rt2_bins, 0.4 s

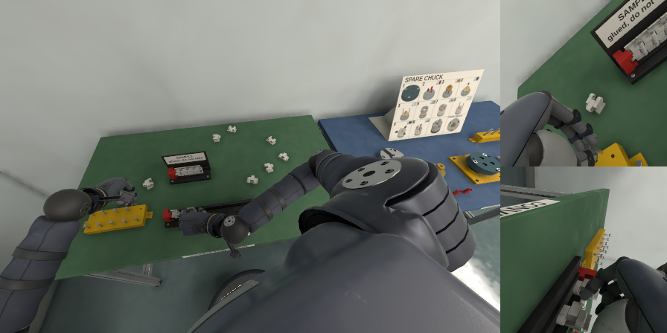R 421 -44 45, 79 -19 -58, 24 97 0, 25, tips 15 19 124, 15 75 125, 7 43 70, -10 41 61, -22 40 56. L 569 93 91, 4 3 -100, -87 49 -2, 0, tips 15 -38 124, 24 -54 125, 6 -52 126, -10 -41 60, -22 -40 55. Base. Head -39 54. Camera 107 -47 650, 46 -37 -81, -63 -78 0

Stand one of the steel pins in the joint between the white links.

0 129 135 120 132 143 158 190 128 128 128 128 128 128 128 128 130 128 128 130 128 128 130 128 128 128 128 128 128 253 128 128 128 128 128 128 128 128 128 128 128 128 128 128 128 128 128 128 128 128
